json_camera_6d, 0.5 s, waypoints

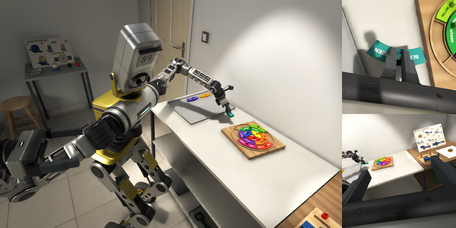R -237 78 476, 95 -9 31, 31 51 -80, 110. L 396 -31 1311, 56 68 46, 2 55 -84, 10. Base. Camera 786, 3 -83 -55
{"right": {"position": [-0.237, 0.078, 0.476], "rotation": [0.084, -0.855, -0.511, 0.312, 0.510, -0.802], "gripper": 0.110}, "left": {"position": [0.396, -0.031, 1.311], "rotation": [0.826, -0.478, -0.298, 0.017, 0.550, -0.835], "gripper": 0.010}, "base": [0.000, 0.000, 0.000]}

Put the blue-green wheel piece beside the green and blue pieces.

{"right": {"position": [-0.236, 0.078, 0.476], "rotation": [0.084, -0.856, -0.511, 0.312, 0.509, -0.802], "gripper": 0.110}, "left": {"position": [0.426, -0.002, 1.269], "rotation": [0.683, -0.219, -0.697, -0.572, 0.434, -0.696], "gripper": 0.000}, "base": [0.000, 0.000, 0.000]}
